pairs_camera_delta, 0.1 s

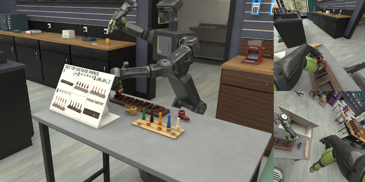R -125 -416 1744, 0 94 34, -84 18 -51, 96, tips 15 -12 123, 21 106 124, 4 106 125, -13 107 122, -28 104 102. L -118 -33 1682, 36 57 74, 72 33 -61, 12, tips 14 -34 124, 25 -58 125, 7 -62 125, -10 -43 56, -22 -42 51. Base. Camera 642, 1 -94 -34

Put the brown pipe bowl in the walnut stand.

R: position x=+0 y=+0 z=+0 rotation rx=+0.1 ry=+0.0 rz=+0.0 | L: position x=+1 y=+0 z=+0 rotation rx=-2.0 ry=+1.4 rz=+3.6 grip=-12 thumb thumb_x=-1 thumb_y=-24 thumb_z=-9 index index_x=-2 index_y=+7 index_z=-3 middle middle_x=-2 middle_y=+16 middle_z=-7 ring ring_x=+0 ring_y=+0 ring_z=+0 little little_x=+0 little_y=+0 little_z=+0 | base forward=+0 left=+0 turn_left=+0.0
